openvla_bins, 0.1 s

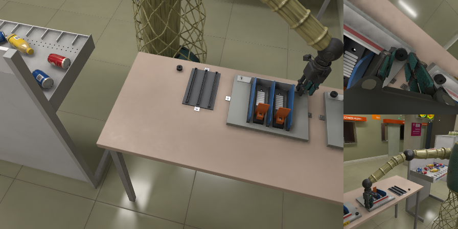R 587 -112 1216, -1 56 83, 100 -5 4, 34. Base. Camera 990, 1 -56 -83

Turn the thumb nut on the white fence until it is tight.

127 121 132 128 128 128 77 128 128 128
